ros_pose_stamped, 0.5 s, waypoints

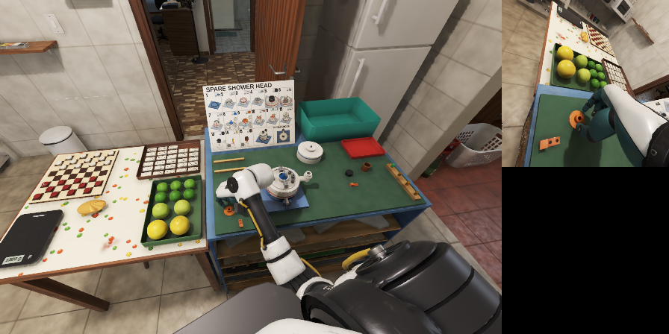R 460 -169 44, 0 0 -100, 76 65 0, 15, tips 15 26 124, 15 68 125, 6 43 74, -10 40 66, -21 39 60. Base. Camera 61 -42 701, 59 -33 -73, -48 -87 0
pose: {position: {x: 0.4600, y: -0.1685, z: 0.0438}, orientation: {x: -0.419, y: -0.908, z: -0.001, w: 0.001}}
gripper: {position: 0.0148}
thumb: {thumb_x: 0.0149, thumb_y: 0.0256, thumb_z: 0.1239}
index: {index_x: 0.0153, index_y: 0.0676, index_z: 0.1254}
middle: {middle_x: 0.0065, middle_y: 0.0431, middle_z: 0.0736}
ring: {ring_x: -0.0098, ring_y: 0.0405, ring_z: 0.0659}
little: {little_x: -0.0215, little_y: 0.0392, little_z: 0.0597}
base: {forward: 0.0000, left: 0.0000, turn_left: 0.000}

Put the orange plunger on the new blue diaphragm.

pose: {position: {x: 0.4604, y: -0.1675, z: 0.0312}, orientation: {x: -0.419, y: -0.908, z: -0.002, w: 0.001}}
gripper: {position: 0.0156}
thumb: {thumb_x: 0.0150, thumb_y: 0.0248, thumb_z: 0.1239}
index: {index_x: 0.0152, index_y: 0.0679, index_z: 0.1253}
middle: {middle_x: 0.0064, middle_y: 0.0432, middle_z: 0.0729}
ring: {ring_x: -0.0098, ring_y: 0.0404, ring_z: 0.0654}
little: {little_x: -0.0213, little_y: 0.0392, little_z: 0.0594}
base: {forward: -0.0002, left: 0.0000, turn_left: 0.001}
